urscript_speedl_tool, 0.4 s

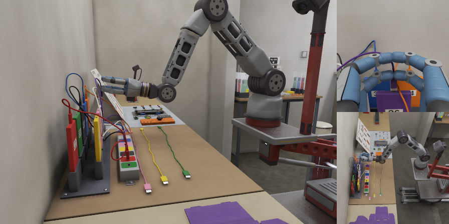R -253 80 889, -96 -17 -22, -23 0 97, 0, tips 18 -6 131, 18 5 132, -18 8 131, -18 -7 131. Base. Camera 310, 0 21 98, 100 0 0

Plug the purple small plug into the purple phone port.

speedl(in_tool([-0.016, 0.001, 0.002, 0.00, 0.01, -0.01]), a=5)
rq_move(255)
set_thumb([0.000, 0.000, 0.000])
set_index([0.000, 0.000, 0.000])
set_middle([0.000, 0.000, 0.000])
set_ring([0.000, 0.000, 0.000])
set_base([0.000, 0.000, 0.000])
